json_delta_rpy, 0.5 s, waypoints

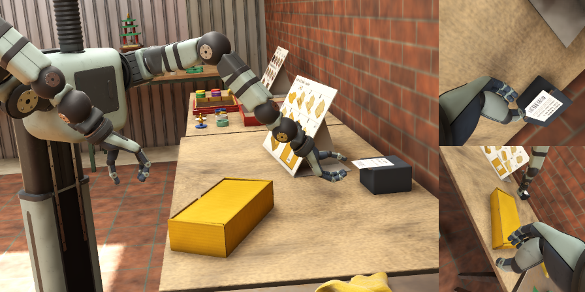R 374 -169 182, -1 0 -100, 57 82 0, 40, tips 13 13 104, 17 66 105, 4 66 105, -11 66 102. L 659 384 80, 78 60 -14, 11 8 99, 25, tips 13 -20 105, 18 -58 105, 4 -58 105, -10 -58 102. Base. Camera 1206 -1005 537, -55 80 -25, 83 55 -7

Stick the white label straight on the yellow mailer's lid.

{"right": {"position": {"x": -0.1, "y": 0.2, "z": 0.1}, "thumb": {"thumb_x": 0.3, "thumb_y": -0.5, "thumb_z": 0.0}, "index": {"index_x": 0.0, "index_y": -0.2, "index_z": 0.0}, "middle": {"middle_x": 0.0, "middle_y": -0.4, "middle_z": 0.0}, "ring": {"ring_x": 0.0, "ring_y": -0.2, "ring_z": 0.0}}, "left": {"position": {"x": 19.0, "y": 30.3, "z": -0.3}, "rotation": {"roll": 0.0, "pitch": 0.0, "yaw": 0.5}, "grip": 0.30, "thumb": {"thumb_x": -0.1, "thumb_y": 0.0, "thumb_z": 0.0}, "ring": {"ring_x": -0.1, "ring_y": -0.6, "ring_z": 0.1}}, "base": {"forward": 0.0, "left": -0.1, "turn_left": 0.0}}
